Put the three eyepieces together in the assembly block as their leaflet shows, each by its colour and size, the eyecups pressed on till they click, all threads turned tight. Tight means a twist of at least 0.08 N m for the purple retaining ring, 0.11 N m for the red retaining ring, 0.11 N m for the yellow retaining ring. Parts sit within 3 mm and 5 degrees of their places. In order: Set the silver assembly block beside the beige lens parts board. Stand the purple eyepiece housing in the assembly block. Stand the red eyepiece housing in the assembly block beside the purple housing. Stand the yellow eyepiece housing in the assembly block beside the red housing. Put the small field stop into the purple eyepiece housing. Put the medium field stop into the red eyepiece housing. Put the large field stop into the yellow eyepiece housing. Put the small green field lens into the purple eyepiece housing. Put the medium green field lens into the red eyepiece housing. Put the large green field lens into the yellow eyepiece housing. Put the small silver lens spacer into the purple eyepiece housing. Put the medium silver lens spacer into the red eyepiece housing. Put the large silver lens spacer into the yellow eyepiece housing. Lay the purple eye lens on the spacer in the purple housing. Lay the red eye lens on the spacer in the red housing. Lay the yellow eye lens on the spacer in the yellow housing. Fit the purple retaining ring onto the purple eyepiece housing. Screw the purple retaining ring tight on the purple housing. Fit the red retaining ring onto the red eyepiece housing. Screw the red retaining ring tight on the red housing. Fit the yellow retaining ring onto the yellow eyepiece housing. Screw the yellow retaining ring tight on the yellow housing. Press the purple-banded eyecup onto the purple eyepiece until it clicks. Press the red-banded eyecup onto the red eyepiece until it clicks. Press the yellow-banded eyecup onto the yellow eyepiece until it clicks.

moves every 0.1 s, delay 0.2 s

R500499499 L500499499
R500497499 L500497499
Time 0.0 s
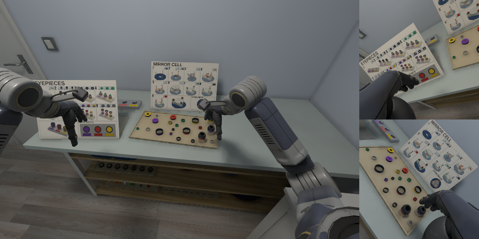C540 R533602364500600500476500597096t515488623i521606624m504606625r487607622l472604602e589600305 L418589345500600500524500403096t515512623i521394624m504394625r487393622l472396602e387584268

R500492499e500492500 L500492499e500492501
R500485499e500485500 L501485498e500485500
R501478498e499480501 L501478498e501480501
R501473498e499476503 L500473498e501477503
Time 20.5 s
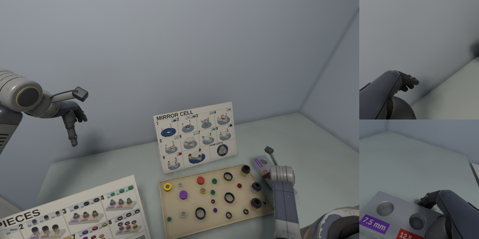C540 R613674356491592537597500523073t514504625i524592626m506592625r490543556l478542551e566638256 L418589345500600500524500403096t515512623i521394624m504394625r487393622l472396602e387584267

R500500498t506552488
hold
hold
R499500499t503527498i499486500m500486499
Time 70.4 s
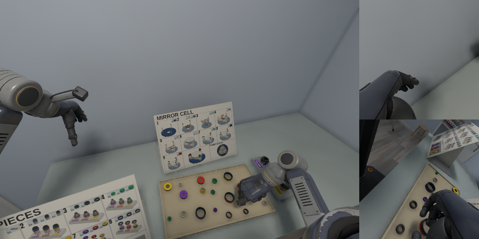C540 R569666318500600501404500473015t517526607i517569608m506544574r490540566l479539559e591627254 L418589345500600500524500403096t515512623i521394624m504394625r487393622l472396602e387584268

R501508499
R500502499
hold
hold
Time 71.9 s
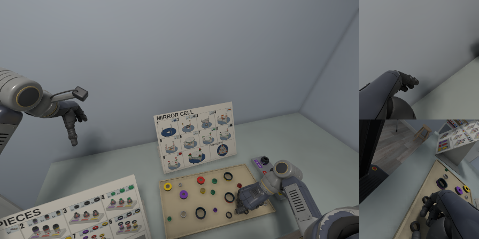C540 R569677317500600500404500472015t517526607i517569608m506544574r490540566l479539559e589628253 L418589345500600500524500403096t515512623i521394624m504394625r487393622l472396602e387584268

hold
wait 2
Rt500504500i500495500
hold
Ri500495500
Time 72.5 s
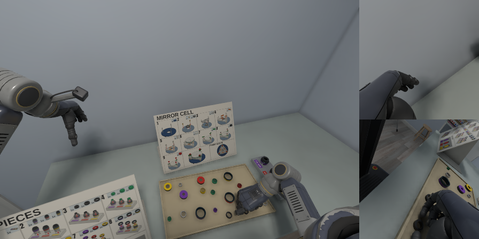C540 R569678317500600500404500472015t517526607i517569608m506544574r490540566l479539559e589628253 L418589345500600500524500403096t515512623i521394624m504394625r487393622l472396602e387584268

Rt500502500i501495500
Rt500502500i501495500
Ri501495500
Rt500503500i500494500
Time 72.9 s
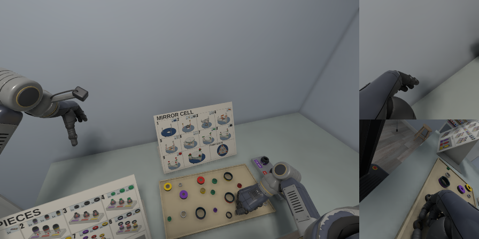C540 R569678317500600500404500472008t517530607i518563608m506544574r490540566l479539559e589628253 L418589345500600500524500403096t515512623i521394624m504394625r487393622l472396602e387584268

Rt500500498i500498498
Rt501503497i501496497m500500497r500500497l500501498
Ri501497497l501500497
Rt501505498i501495498m500500497
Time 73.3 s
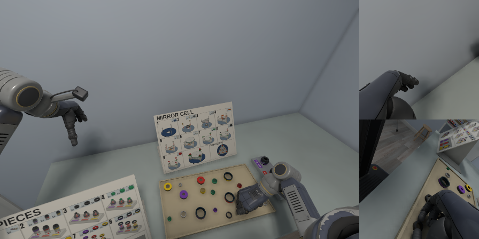C540 R569678317500600500404500472007t517529607i518560608m506544574r490540566l479539559e589628253 L418589345500600500524500403096t515512623i521394624m504394625r487393622l472396602e387584268

Rt499502499i500496499m500500497r500500497l500500498
Rt499502499m500500497l500501498
Rm500500497
Rr499501499
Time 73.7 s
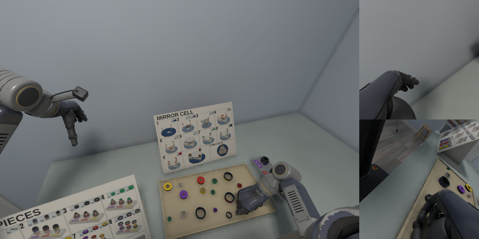C540 R569678317500600500404500472006t518531607i518561608m506544570r491540562l479539556e589628253 L418589345500600500524500403096t515512623i521394624m504394625r487393622l472396602e387584268

R500496499
R500490499
R501482500501501500500
R501474502501502500500
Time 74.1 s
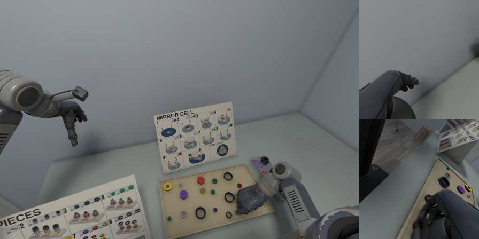C540 R569677317500600500404500472006t518531607i518561609m506544568r490541560l479540555e589628253 L418589345500600500524500403096t515512623i521394624m504394625r487393622l472396602e387584268

R504470509500506499500e511492508
R508470519500511500500e514489514
R511477527500516500500
R513487531500518500500
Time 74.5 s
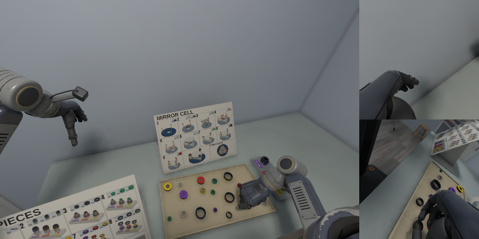C540 R571666320500600501402501478006t518531607i518561609m506544568r490541560l479540555e593625256 L418589345500600500524500403096t515512623i521394624m504394625r487393622l472396602e387584268

R514493532500519500500
R515497532500519500500i501495497
R519499533501519500500t499503498i501494497m500500499r500501499l500500499
R526500534501518500500m500501498r500501498
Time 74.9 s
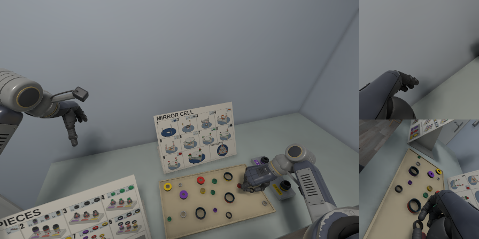C540 R576660334500600500400500506006t518531607i518561609m506544568r490541560l479540555e596622263 L418589345500600500524500403096t515512623i521394624m504394625r487393622l472396602e387584268

R535500532501516500500t499504497l500501498
R542500528501513499500m500501498r500501498e514481520
R546500522501509499500m500500498r500501498l500501498e515478520
R546500516501506500500t500504498e512478522
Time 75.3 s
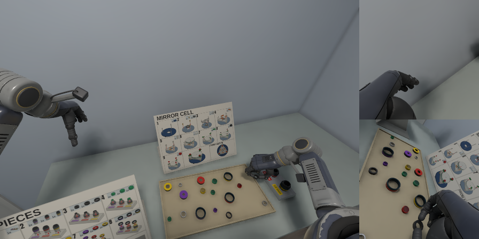C540 R589660349499600500405500531007t517531607i518561608m506545566r490542559l478541553e600616272 L418589345500600500524500403096t515512623i521394624m504394625r487393622l472396602e387584268

R541501512500504500500t500503498e509478522
R535503509500502499500t500504498
R525505506
R515508503501501499500
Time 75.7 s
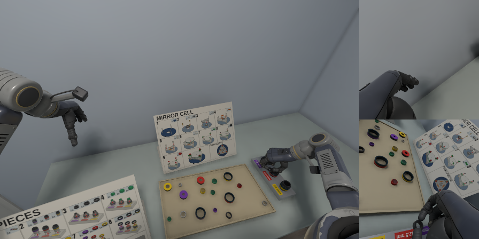C540 R608661357499600500408500539007t517531607i518561608m506544564r490543557l478541552e604606282 L418589345500600500524500403096t515512623i521394624m504394625r487393622l472396602e387584268

R507508501t500503498
Rt500502498i501496498m500500501r500499501l501499501
Rm500500502r500499502l501499502
R499499498t499502498m500500503
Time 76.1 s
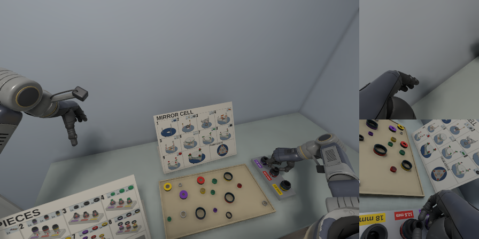C540 R614664358500600500408500540007t517531607i518561608m506544564r490543557l478541552e604604285 L418589345500600500524500403096t515512623i521394624m504394625r487393622l472396602e387584267

Rr500500502l500500502
hold
hold
hold
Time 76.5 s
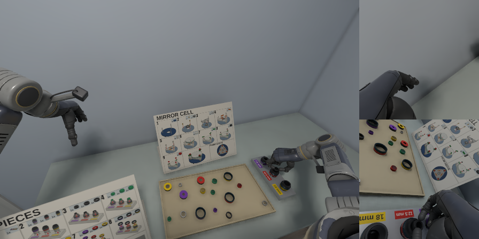C540 R614664358500600501408500540007t517531607i518561609m506544567r490542560l478540554e604604285 L418589345500600500524500403096t515512623i521394624m504394625r487393622l472396602e387584268

hold
R498499498
R498500497
hold
R500501499
